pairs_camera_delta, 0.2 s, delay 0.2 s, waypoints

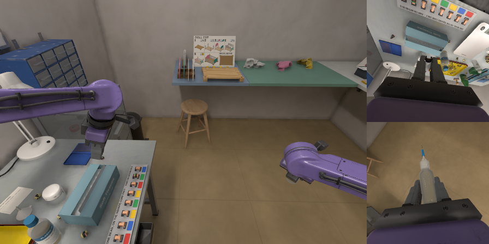R 409 183 623, 45 40 80, 66 45 -60, 34. L -268 95 541, -35 77 54, 9 60 -79, 17. Base. Camera 668, 0 -80 -60

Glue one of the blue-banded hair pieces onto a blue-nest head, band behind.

R: position x=-1 y=-1 z=+1 rotation rx=-0.2 ry=-0.5 rz=+0.2 grip=-1 | L: position x=-1 y=+1 z=+0 rotation rx=+0.0 ry=+0.0 rz=-0.1 grip=-3 | base forward=-11 left=+0 turn_left=-4.7
